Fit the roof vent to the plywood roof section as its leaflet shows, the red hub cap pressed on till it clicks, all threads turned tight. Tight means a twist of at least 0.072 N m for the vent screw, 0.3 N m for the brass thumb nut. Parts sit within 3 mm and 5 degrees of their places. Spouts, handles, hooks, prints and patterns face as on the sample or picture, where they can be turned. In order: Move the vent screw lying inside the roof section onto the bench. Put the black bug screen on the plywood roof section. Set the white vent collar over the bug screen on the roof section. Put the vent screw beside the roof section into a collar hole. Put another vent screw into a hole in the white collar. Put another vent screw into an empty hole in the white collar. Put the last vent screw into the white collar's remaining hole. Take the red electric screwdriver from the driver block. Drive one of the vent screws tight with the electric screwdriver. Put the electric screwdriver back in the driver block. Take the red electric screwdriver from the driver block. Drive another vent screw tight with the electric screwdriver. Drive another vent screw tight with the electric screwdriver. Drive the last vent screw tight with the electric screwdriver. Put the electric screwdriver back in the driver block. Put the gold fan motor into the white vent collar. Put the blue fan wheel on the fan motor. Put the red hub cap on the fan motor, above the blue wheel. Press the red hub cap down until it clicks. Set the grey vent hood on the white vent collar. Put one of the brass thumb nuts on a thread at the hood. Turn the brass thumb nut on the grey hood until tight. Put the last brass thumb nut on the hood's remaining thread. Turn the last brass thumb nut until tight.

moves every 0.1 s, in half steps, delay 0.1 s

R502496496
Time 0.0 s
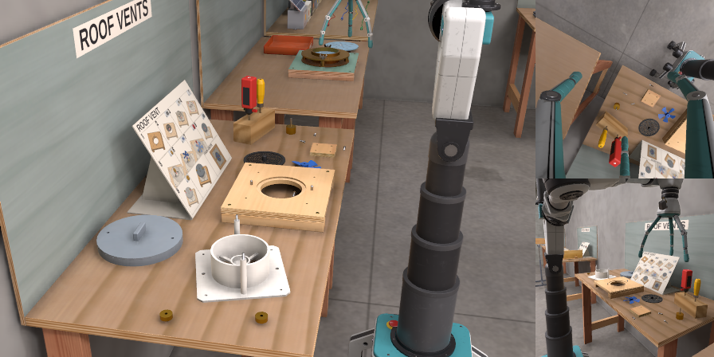C525 R569622792500600500478500402175t500404700i583548700m417548700e657568776

R495500484t500506500i495497500m505497500
R485506464t500512500i490494500m510494500
R473512440t500512500i490494500m510494500
R463516420t500511500i491495500m509495500
R457518408t500511500i490495500m510495500
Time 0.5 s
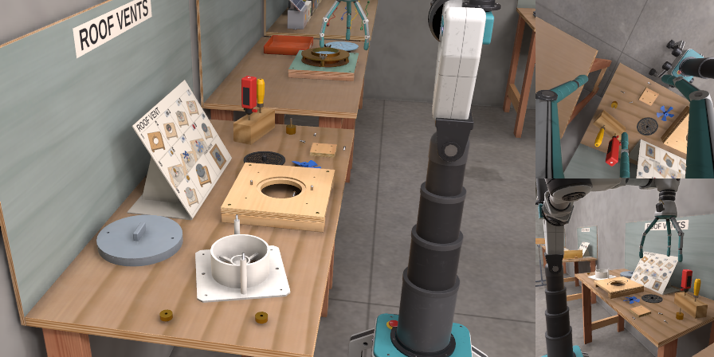C525 R566623787500600500478500402153t500417700i572542700m428542700e656569776

R455520402t500511500i491495500m509495500
R453520400t500511500i491495500m509495500
R455520402t500511500i491494500m509494500
R455520402t500511500i491494500m509494500
R455520402t500511500i490494500m510494500
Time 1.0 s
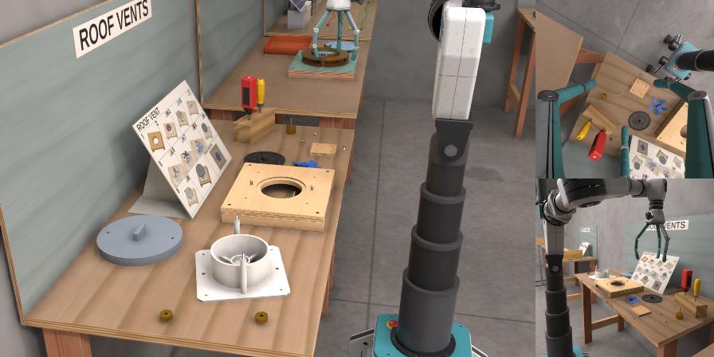C525 R557628768500600500478501402118t500436700i557533700m443533700e647572779

R455520402t500511500i490495500m510495500
R455520402t500511500i490495500m510495500
R455522402t500512500i490494500m510494500
R455522402t500512500i490494500m510494500
R455522402t500511500i490494500m510494500e420530499
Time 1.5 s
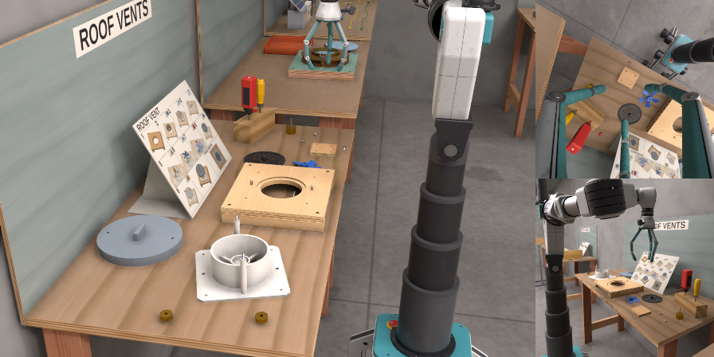C525 R546633747500600500478500402077t500457700i540523700m460523700e628580781

R456520401t500505500i496497500m504497500
R456518401t500503500i495497500m505497500
R455520402t500506499i493496499m507496499
R455520402t500518496i479488495m521488495
R455520402t500504499i494497499m506497499
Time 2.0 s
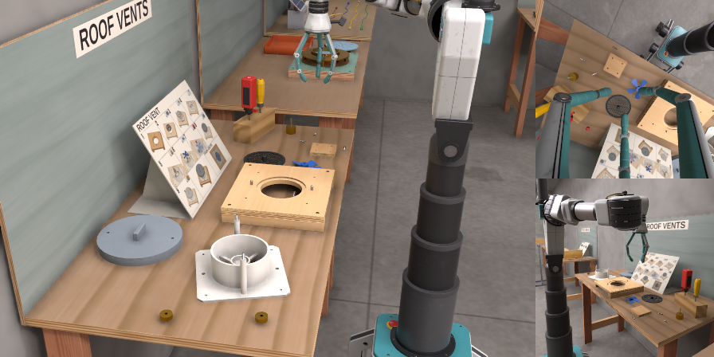C525 R536638727500600500478500402045t500471698i525514698m475514698e608587779

R455520402t500493501i506504501m494504501
R455520402e413526470
R455520402e413508467
R455522402e417506465
R456522401e417498462
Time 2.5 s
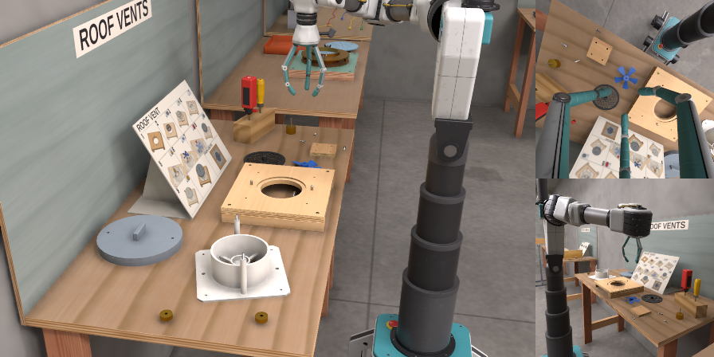C525 R528642710501600500478500402059t500464699i531518699m469518699e592591773

R456522401e416490457
R455520402
R455520402
R455520402
R456520403
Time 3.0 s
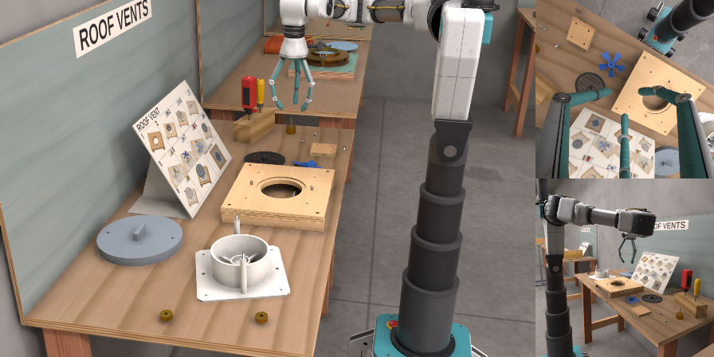C525 R517647689501600500478500402059t500464699i531518699m469518699e569592761

R456520403
R456522403
R455522402
R455520402
R455520402
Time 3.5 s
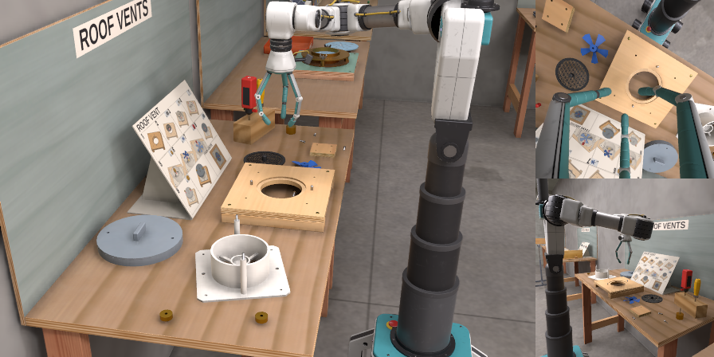C525 R507652669501600500478500402059t500464699i531518699m469518699e554595746

R455520402
R456522403
R456522403
R461518414
R469514428
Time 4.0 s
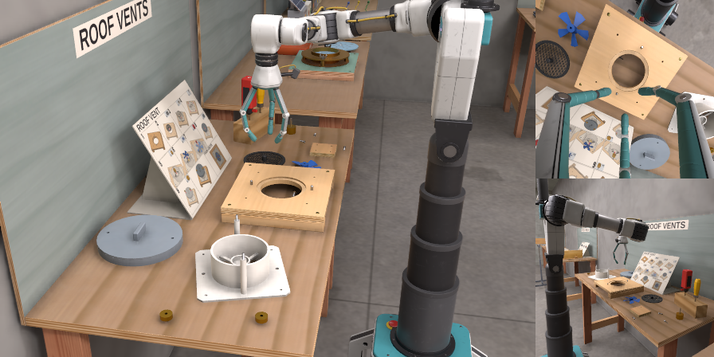C525 R499656652501600500478501402059t500464699i531518699m469518699e545598732

R480508453
R491504474
hold
hold
R502498496
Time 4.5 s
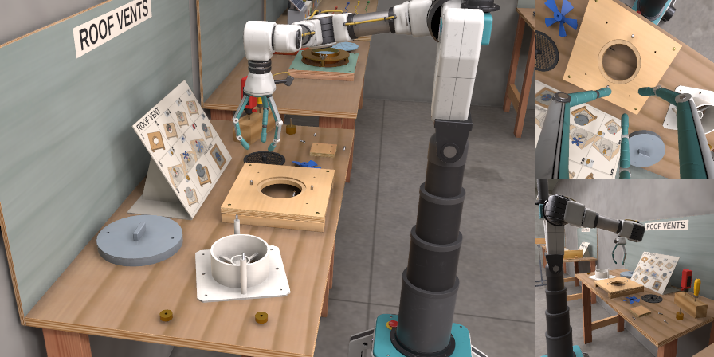C525 R495658645500600500478500402059t500464699i531518699m469518699e541599723

hold
Rt500501501i500500501m500500501
Rt500515504i496499505m504497505
Rt500550504i482494510m516490510
Rt500580492i473490511m524485511
Rt500593468i472490507m524485507
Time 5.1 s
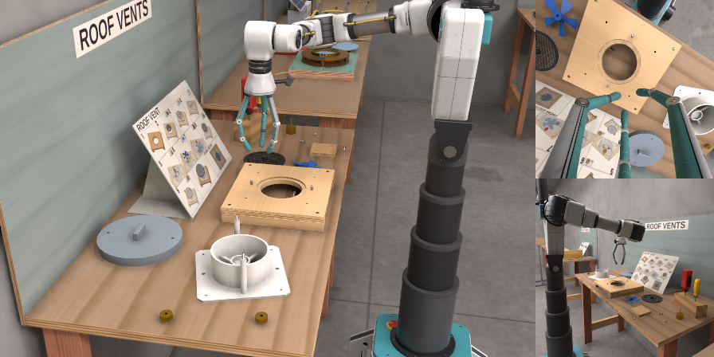C525 R495658645500600500478500402027t500516704i517514710m481510710e541599723

Rt500558473i482493502
Ri492497500
Rt500503499m503499500
Rt500491507i488492493m513494493
Rt500467517i500495479m501502477
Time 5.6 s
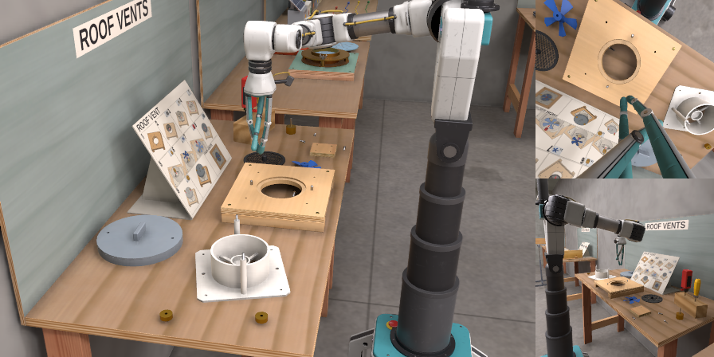C525 R495658645500600500478500402042t500572679i499508712m499497711e541599723

Rt500441521i508498453m492508451
Rt500439516i519504443m485513446
Rt500466505i517504459m484513468
Rt500474508i506505477m493509486
Rt500490501i503501494m495505495
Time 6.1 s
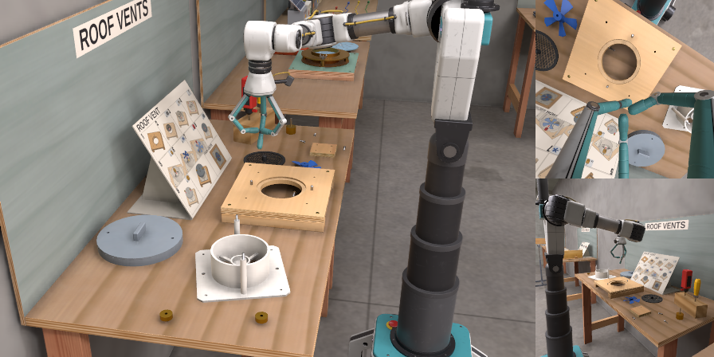C525 R495658645500600500478500402009t500506700i512508648m489505651e541599723

Rt500494500m497503495
R503500498500496500500
R508506501500484500500e503496508
R514516505499464498500m500500499
R523528508500440497500
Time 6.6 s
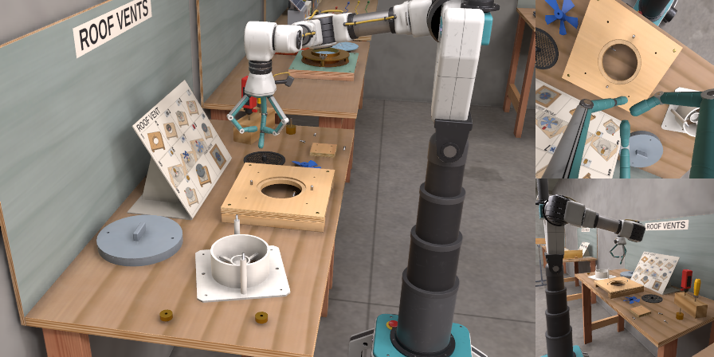C525 R496659645500600500486500401008t500500700i513508646m486508646e541598724

R531538512499418496500
R535546514499404496500
R539548516498398494500
R539548516497396492500
R539548516498394491500
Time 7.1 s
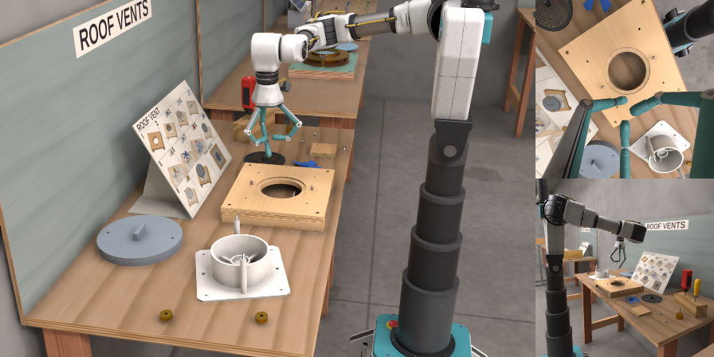C525 R502667648503600500540499409008t500500700i513508646m487508646e543600727

R536548515496394488500
R538550514495394486500
R536550515493394483500
R536550515491394482500e504504505
R535550514492396479500
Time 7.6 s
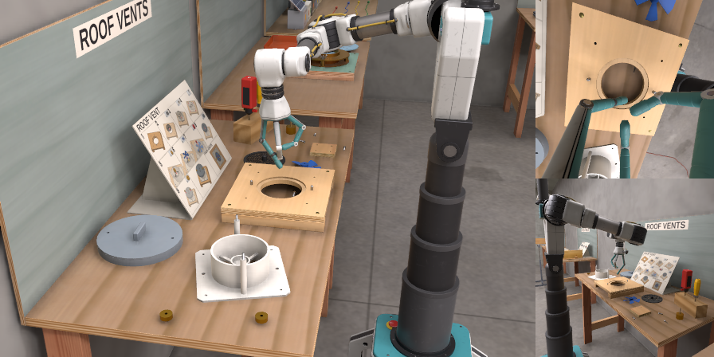C525 R510677652512599502591490460008t500500700i513508646m487508646e546603730

R534548512492398479500
R533544511493406478500
R530538510493416480500
R525530507495434484500
R518520504497454490500
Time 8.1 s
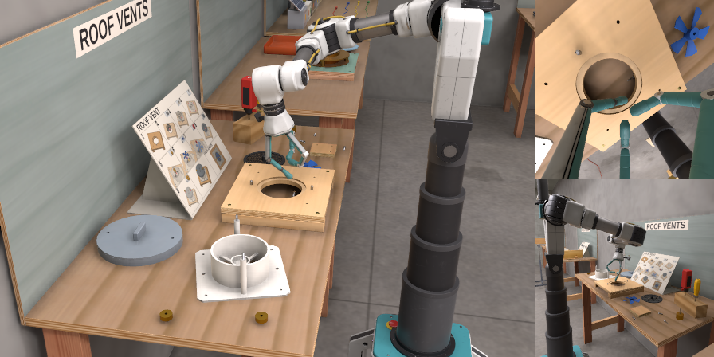C525 R518687655524597509592475529008t500500700i513508646m487508646e545605728

R511512502498474494500
hold
R502500499500494500500
hold
hold
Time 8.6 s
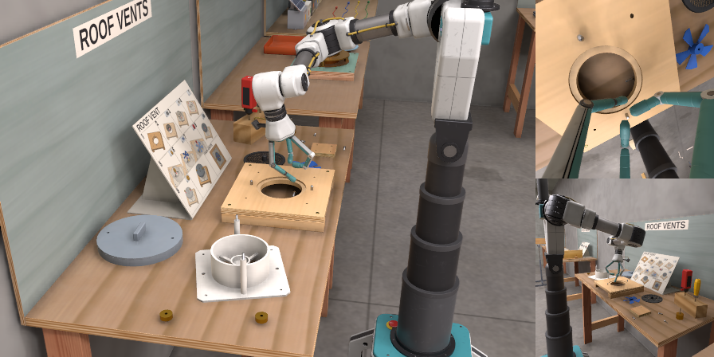C525 R519689656525596511588472540008t500500700i513508646m487508646e545605727

R502500499
R506516501
R510536507
R514556512
R516564515500502500500
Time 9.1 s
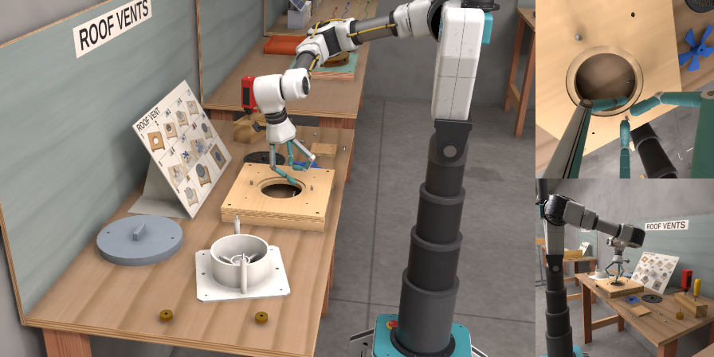C525 R519692657525596512587473540008t500500700i513508646m487508646e545606727

R515556516
R511544519
R509532523
R508524524
R505514526
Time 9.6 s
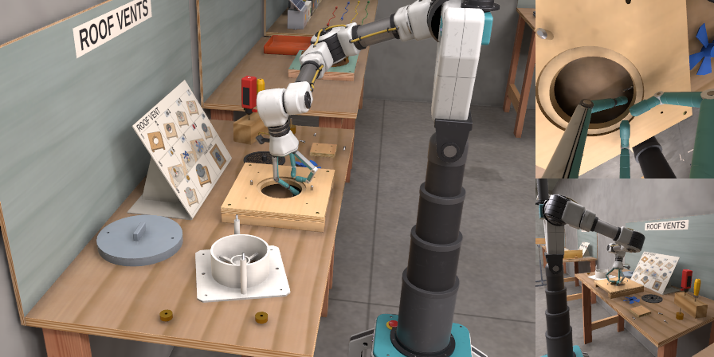C525 R522703661525596511588473539008t500500700i513508646m487508646e549612730

R499508523
R492502516
R486500511
R480498507
R480498503
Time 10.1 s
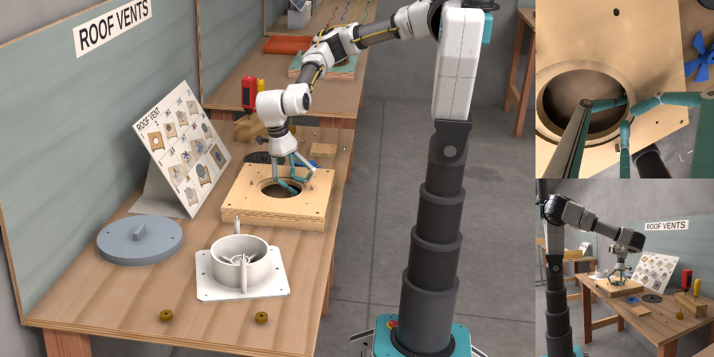C525 R520704665525596511588473539008t500500700i513508646m487508646e550612732

R479498498
R478498494
R478498491
R480498487
R482498486
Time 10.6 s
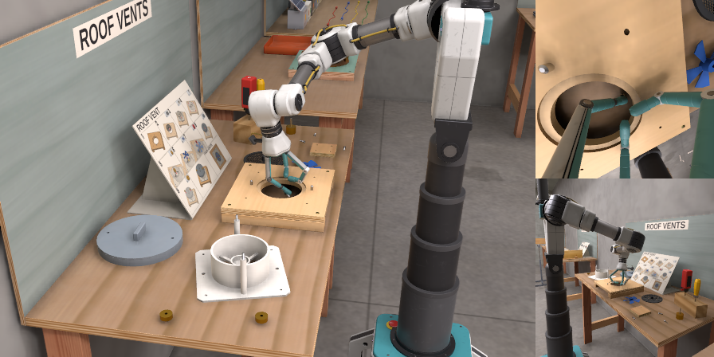C525 R516704665525596511588473539008t500500700i513508646m487508646e549611730

R484498482
R487498480
R491498477
R493498478
R496498478
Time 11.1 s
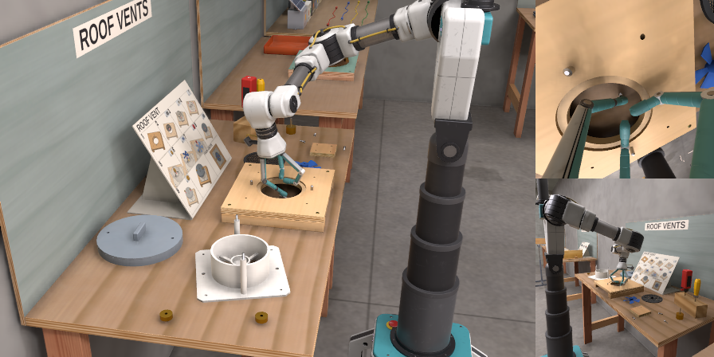C525 R512704661525596511588473539008t500501699i513508646m487508646e546612725

R497498480
R500500483
R502498489
R502498493
hold
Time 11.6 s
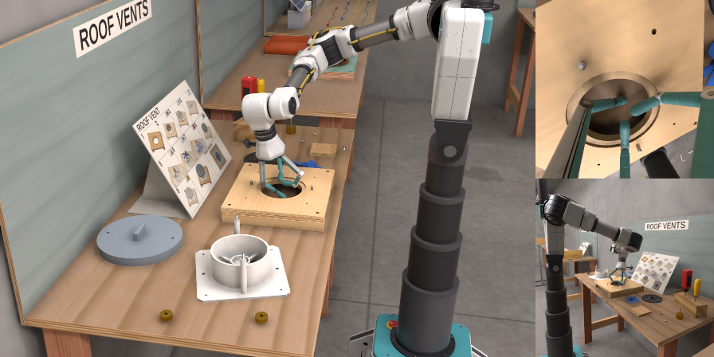C525 R512704658525596511588473539008t500500700i513508646m487508646e546612723

hold
hold
hold
R502498496
R502496496e497492500
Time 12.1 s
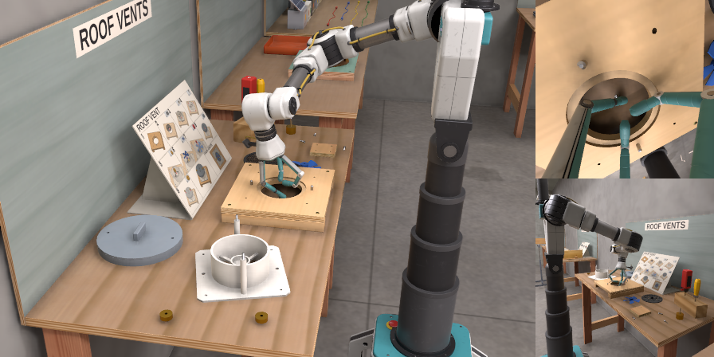C525 R512704658525596511588473539008t500500700i513508646m487508646e545612723

hold
hold
hold
hold
hold
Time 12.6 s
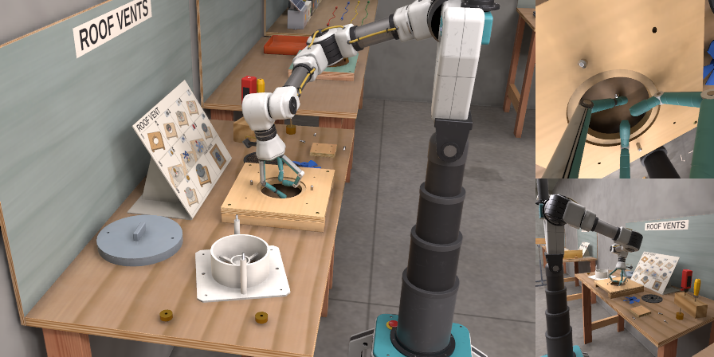C525 R512704658525596511588473539008t500500700i513508646m487508646e545611723

hold
R503488498
R503474498
R502452499
R500432497498498504500
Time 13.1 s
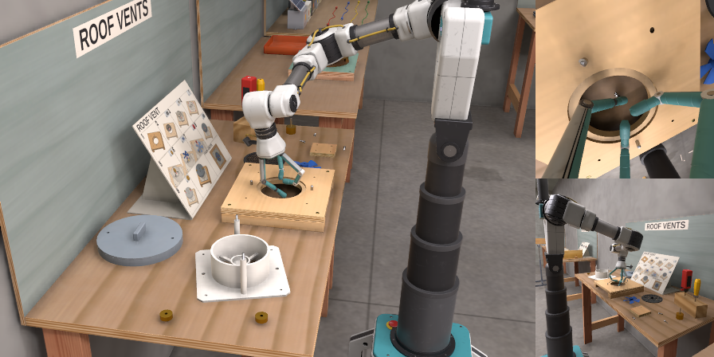C525 R512701658525596511588473539008t500500700i513508646m487508646e545610724

R496416495491492519500
R497412492482486533500
R497424492480482540500
R498444494482484536500
R498464494488490524500
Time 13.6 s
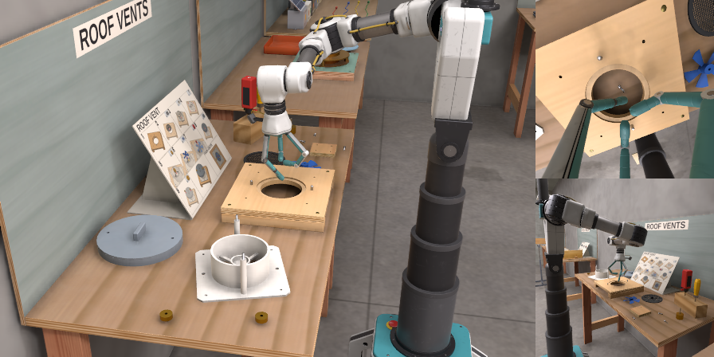C525 R510687657508600504588491547008t500500700i513508646m487508646e548604732

R498482494
hold
hold
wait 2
Rt500495502i502501505m498501506
Rt500472507i513508528m487507528
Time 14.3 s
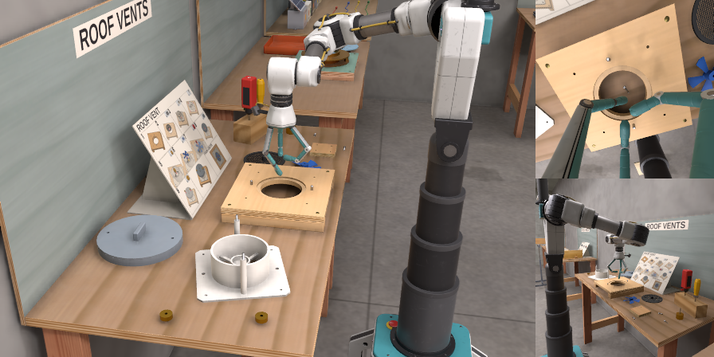C525 R509684656500600500587500550010t500499700i514508647m486508647e550603737

Rt500438507i539522548m461522548
Rt500421499i555532543m445532543
Rt500437492i546526522m454527522
Ri529517504m471517504
hold
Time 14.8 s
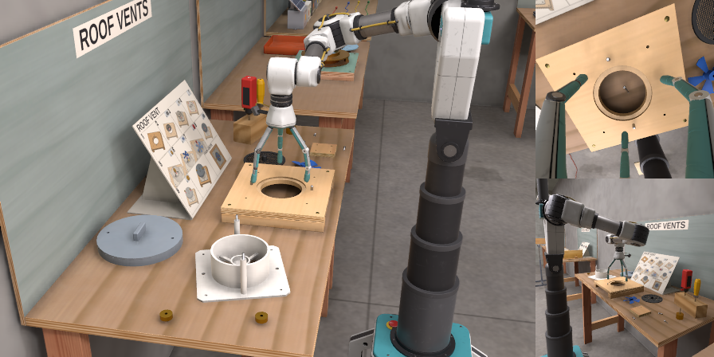C525 R509684656500600500587500550171t500405700i578545700m422545700e550603737

hold
hold
R499502496503530500500t500506500i495497500m505497500
R498508491506558501500t500511500i490494500m510494500
R496512488508578501500t500512500i490494500m510494500
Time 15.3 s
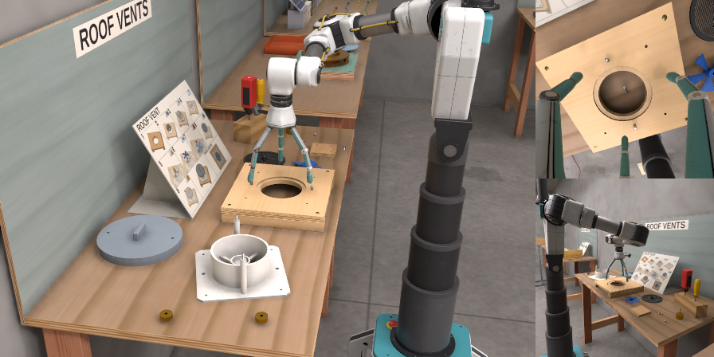C525 R509684656500600501592500539166t500410700i577545700m423545700e550604736

R498512487510576500500t500511500i490494500m510494500
R499508488508554501500t500511500i490494500m510494500
R500502493506530501500t500511500i490494500m510494500
Rt500511500i490494500m510494500
Rt500511500i490494500m510494500
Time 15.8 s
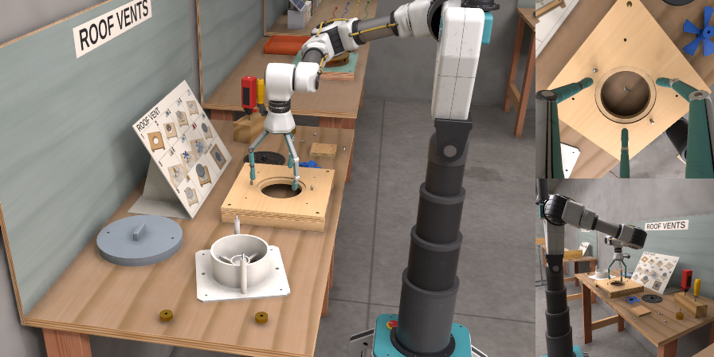C525 R509686655501600506600499505131t500428700i562536700m438536700e549607732

Rt500511500i490494500m510494500
Rt500511500i490494500m510494500
Rt500511500i490494500m510494500
Rt500512500i490494500m510494500
Rt500512500i490494500m510494500
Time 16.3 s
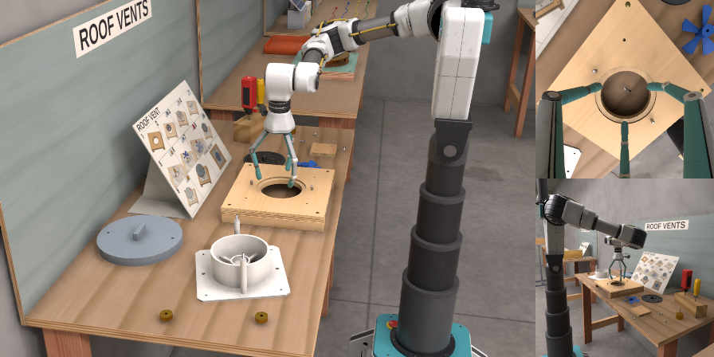C525 R509686655501600506600499504093t500446700i546526700m454526700e549607732

Rt500512500i490494500m510494500
Rt500512500i489494500m510494500
Rt500512500i489494500m511494500
Rt500512500i489494500m511494500
Rt500513500i489494500m511494500
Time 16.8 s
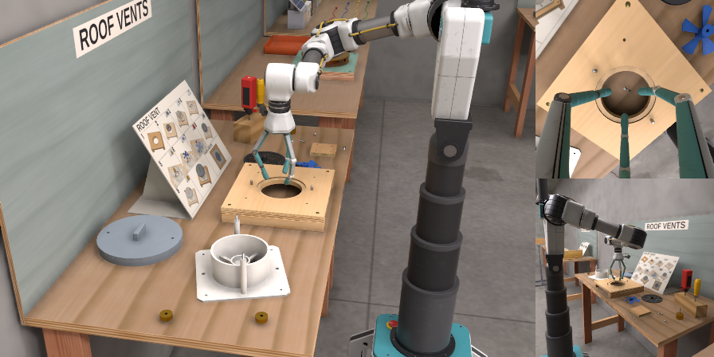C525 R509686655501600506600499504050t500469700i527516700m472516700e549607732

Rt500513500i489494500m511494500
Rt500513500i489494500m511494500
Rt500506500i495497500m509495500
Rt500505500i495497500m505497500
Rt500505498i494497498m505497498
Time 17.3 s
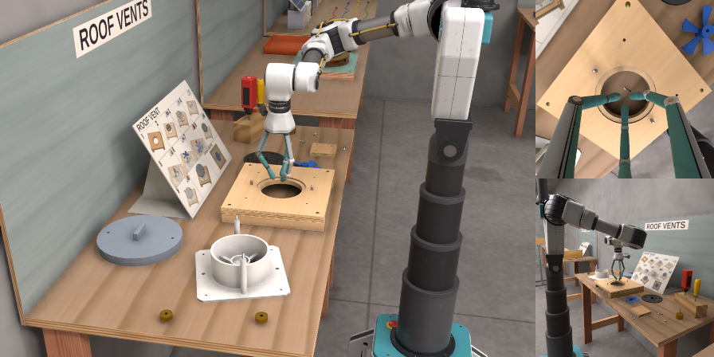C525 R509686655501600506600499504019t500484700i515509700m487508700e549607732

Rt500516495i481489493m517490493
Rt500499500i499500500m500500501
Rm495503502
Rt500494502
Ri503501501
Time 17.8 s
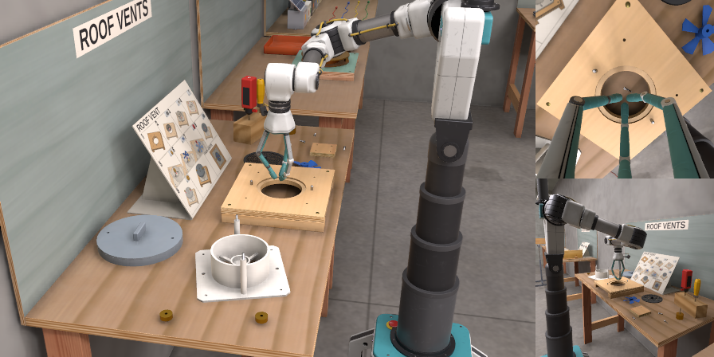C525 R509686655501600506600499504013t500487699i510506699m489506699e549607732

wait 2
R500516500500502500500
R500536503500506500500
R501558504
R502568506502506499500
R502566503
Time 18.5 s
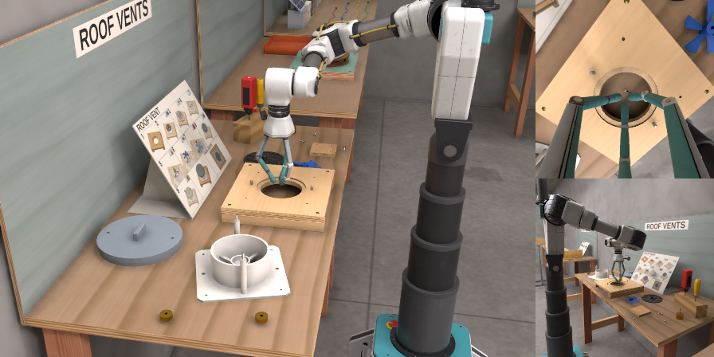C525 R508692655501600506600499502013t500487699i511506699m488507699e550611732

R502560503
R503546500
R503534500
R502520499
hold
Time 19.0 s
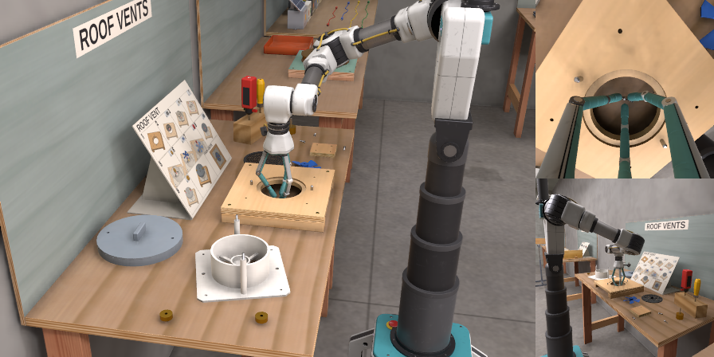C525 R509703656502600506600498500013t500487699i511506699m488507699e551615730

hold
hold
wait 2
R502500499
R502502499
hold
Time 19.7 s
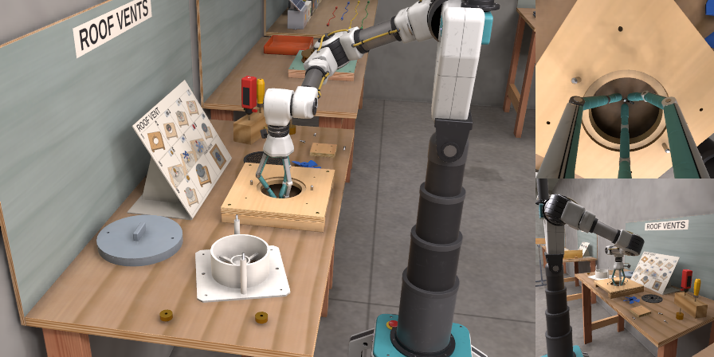C525 R508704656502600506600498501013t500487699i511506699m488507699e551616730

R502502496
R502502496
Rm500500501
R500498497
R502498499t500499500m499500501
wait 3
Rm498500501
Rm499500501
Rt500504500i496498500m504497500
hold
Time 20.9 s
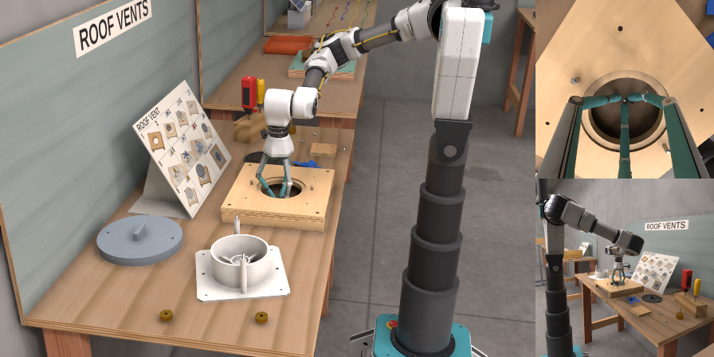C525 R509704656502600506600498501014t500486699i511506699m489507700e551616730

Rt500504500i496498500m505497500
Rt500504500i496498500m504498500
Rt500505500i496498500m504498500
Rt500501499i498499499m503499499
Rt500505497i493495496m508496496
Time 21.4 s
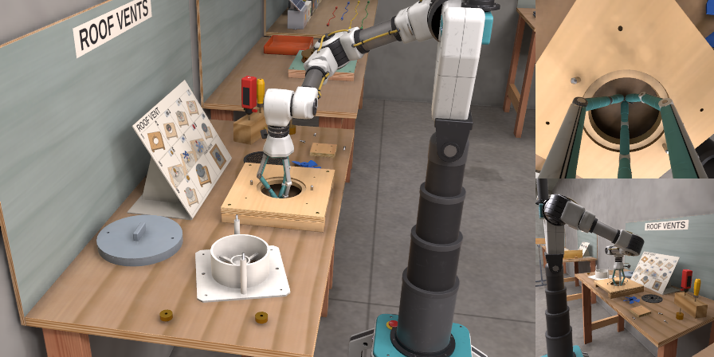C525 R508704656502600506600498501004t500491700i507504700m493504700e551616730

Rt500508497i489493495m511493495
Rt500508497i490494496m509494496
hold
hold
R502494496
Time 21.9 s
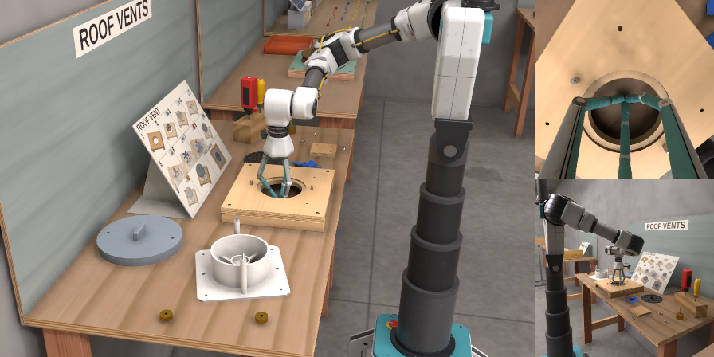C525 R509704656502600506600498500001t500492699i506504699m495504699e551616730

R502490496
R502488496m507493497
R500486497i493494497
hold
hold
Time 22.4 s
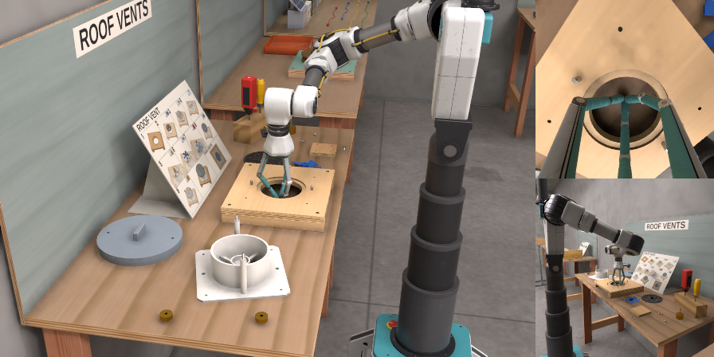C525 R509703656502600506600498501000t500492699i504504699m495503699e551615730

R502496499
Ri494493497m507493496
hold
hold
R502492496
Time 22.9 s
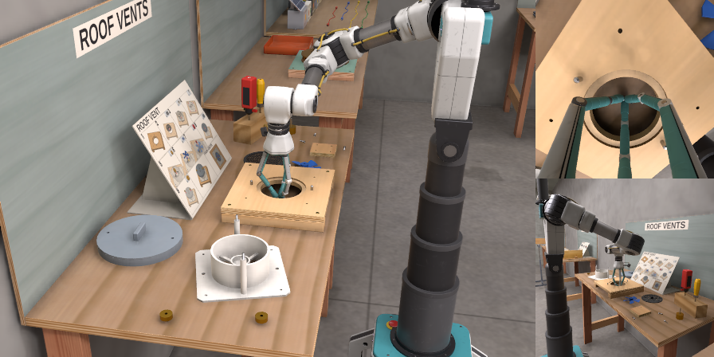C525 R509702656502600506600498501000t500491699i505503699m495503699e551615731

R502484496
R504478495
R502478496
R502484496i495494497m506492497
hold
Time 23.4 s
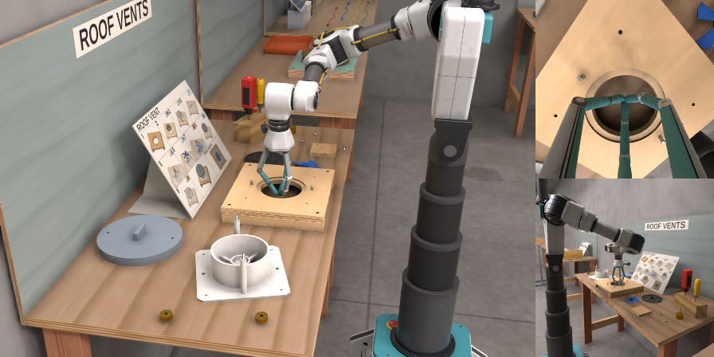C525 R509699656501600506600499501000t500491699i505503699m495502699e551614731

R503496498
Ri492497497m508497497
Rt500499501i500501501m501501501
Rt500502501i498500501m502500501
hold
Rt500500501i502501500m498502499
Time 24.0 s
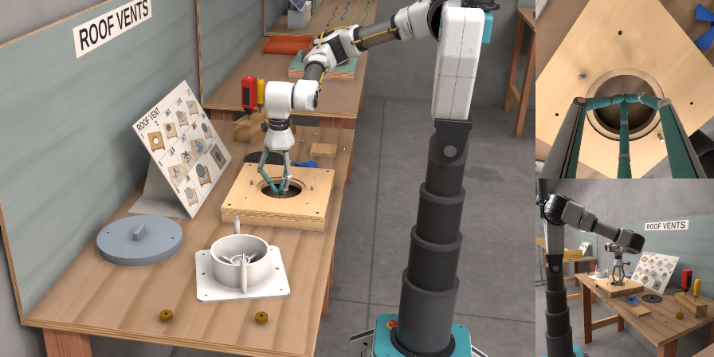C525 R509699656502600506600498501000t500492700i505503700m495502700e551614731

Rt500494500i506504500m494505499
hold
hold
hold
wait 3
R503504500494500502500
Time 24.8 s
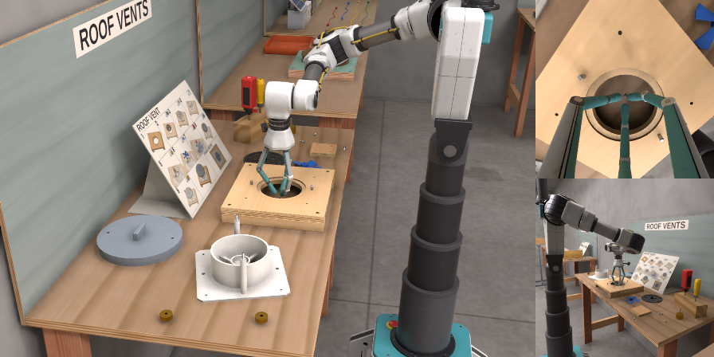C525 R509699656502600506600498501013t500487700i511507700m489507699e551614731

R504510502490500503500
R504518502490500503500
R503520500492500503500
R502520499
R502518499
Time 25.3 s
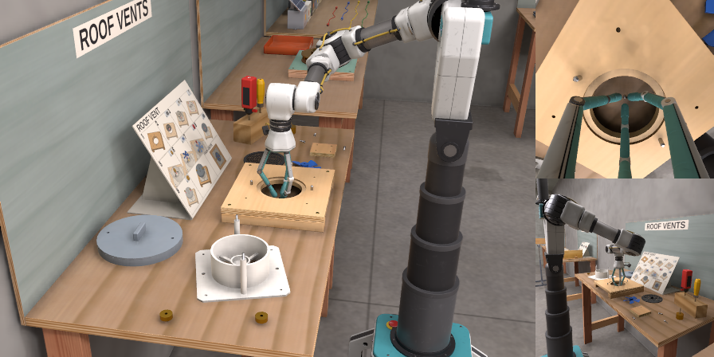C525 R509702656500600501600500501013t500487700i511507700m489507699e554616734

R502512499
R502506499
hold
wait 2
R500500497
R500502497
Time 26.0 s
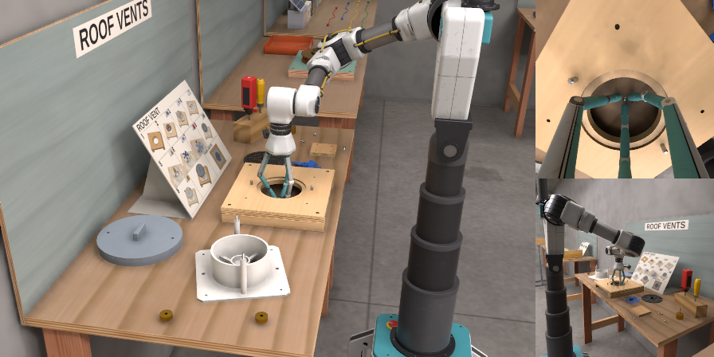C525 R509704656500600501600500501014t500487700i511507700m489507699e554617734

R500504497
R502506499
Ri501500500
hold
Ri501500500
Rm499499500
hold
Ri501499500
Rt500502500i499498500m501499500
Rt500505500i497497500m503498500
R503504498499500498500
